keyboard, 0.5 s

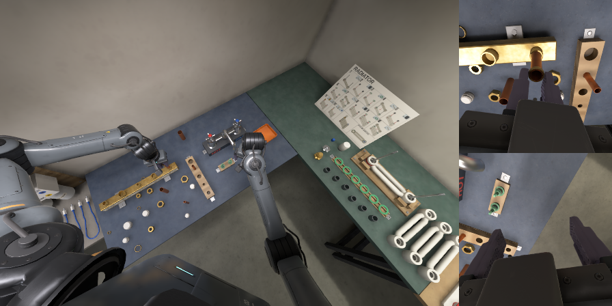R 82 713 237, 0 100 0, 93 0 -37, 94. L -346 798 246, 0 100 0, 95 0 31, 21. Base. Head 22 69. Camera 944, 0 93 36, 100 0 0

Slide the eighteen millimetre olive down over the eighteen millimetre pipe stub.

L> f2 x21
